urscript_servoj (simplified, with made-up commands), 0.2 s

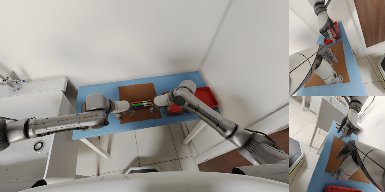R joints 16 32 -39 112 56 -70 -34, 479 -107 54, 0 -1 -100, 13 99 -1, 29, tips 13 19 134, 16 82 135, 7 47 80, -11 43 71. L joints 33 47 -75 117 33 -43 16, 460 81 54, 0 0 -100, -39 92 0, 31, tips 13 -17 134, 16 -82 136, 7 -47 80, -11 -43 71. Torso joints 829. Base. Head -3 56. Camera 125 -4 755, 56 -3 -83, -5 -100 0
right: servoj([0.2845, 0.5646, -0.6874, 1.9611, 0.9714, -1.2212, -0.5934])
right: rq_move(183)
right: set_thumb([0.013, 0.019, 0.134])
right: set_index([0.016, 0.082, 0.135])
right: set_middle([0.007, 0.047, 0.080])
right: set_ring([-0.011, 0.043, 0.071])
left: servoj([0.5743, 0.8274, -1.3115, 2.0490, 0.5777, -0.7427, 0.2776])
left: rq_move(178)
left: set_thumb([0.013, -0.017, 0.134])
left: set_index([0.016, -0.082, 0.136])
left: set_middle([0.007, -0.047, 0.080])
left: set_ring([-0.011, -0.043, 0.071])
set_torso([0.829])
set_base([0.000, 0.000, 0.0000])
set_head([-0.0546, 0.9759])

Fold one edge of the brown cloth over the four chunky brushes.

right: servoj([0.2738, 0.5445, -0.7083, 1.9324, 0.9518, -1.1987, -0.6072])
right: rq_move(182)
right: set_middle([0.007, 0.047, 0.081])
left: servoj([0.5985, 0.8425, -1.3520, 2.0317, 0.6326, -0.6900, 0.1964])
left: rq_move(189)
left: set_thumb([0.013, -0.022, 0.134])
left: set_index([0.016, -0.076, 0.135])
left: set_middle([0.007, -0.047, 0.078])
left: set_ring([-0.011, -0.043, 0.070])
set_head([-0.0522, 0.9750])
